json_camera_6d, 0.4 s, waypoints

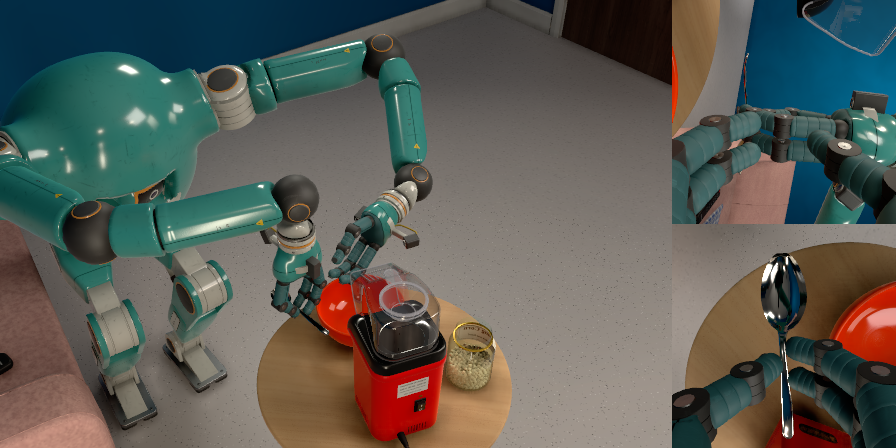R -63 140 1264, -1 76 65, 69 -47 55, 2, tips 0 -10 145, 12 9 147, -12 10 146. L 6 71 1276, -59 63 -51, -5 -66 -75, 30, tips 0 24 145, 12 -23 146, -12 -23 146. Camera 1024, -2 -78 -62
{"right": {"position": [-0.063, 0.140, 1.264], "rotation": [-0.725, -0.456, 0.517, 0.689, -0.468, 0.553], "gripper": 0.002, "thumb": [0.000, -0.010, 0.145], "index": [0.012, 0.009, 0.147], "middle": [-0.012, 0.010, 0.146]}, "left": {"position": [0.006, 0.071, 1.276], "rotation": [0.809, 0.418, -0.414, -0.048, -0.655, -0.754], "gripper": 0.030, "thumb": [0.000, 0.024, 0.145], "index": [0.012, -0.023, 0.146], "middle": [-0.012, -0.023, 0.146]}}

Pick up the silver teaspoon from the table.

{"right": {"position": [-0.065, 0.077, 1.264], "rotation": [-0.806, -0.397, 0.439, 0.592, -0.515, 0.620], "gripper": 0.000, "thumb": [0.000, -0.003, 0.143], "index": [0.012, 0.004, 0.145], "middle": [-0.012, 0.006, 0.145]}, "left": {"position": [-0.013, 0.096, 1.258], "rotation": [0.819, 0.411, -0.401, -0.007, -0.691, -0.723], "gripper": 0.031, "thumb": [0.000, 0.025, 0.145], "index": [0.012, -0.023, 0.146], "middle": [-0.012, -0.023, 0.146]}}
